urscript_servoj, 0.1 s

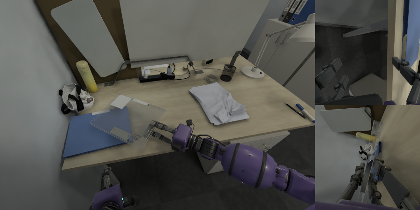R joints 28 54 -35 107 12 14 -63, 539 -68 84, 63 78 -5, -1 -6 -100, 18. L joints -1 18 -31 135 -29 -74 138, 358 138 -27, 63 13 -76, 75 15 64, 128. Torso joints 421. Camera 184 -15 598, 68 -13 -72, -19 -98 0
servoj([0.4903, 0.9423, -0.6148, 1.8725, 0.2110, 0.2375, -1.1066]) # right
rq_move(220) # right
servoj([-0.0116, 0.3227, -0.5362, 2.3502, -0.5129, -1.2851, 2.4112]) # left
rq_move(0) # left
set_torso([0.421])

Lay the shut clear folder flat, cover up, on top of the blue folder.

servoj([0.7258, 1.0503, -0.8330, 1.7707, 0.2521, 0.3586, -1.0141]) # right
rq_move(235) # right
servoj([-0.0135, 0.3241, -0.5357, 2.3483, -0.5113, -1.2813, 2.4129]) # left
set_torso([0.422])
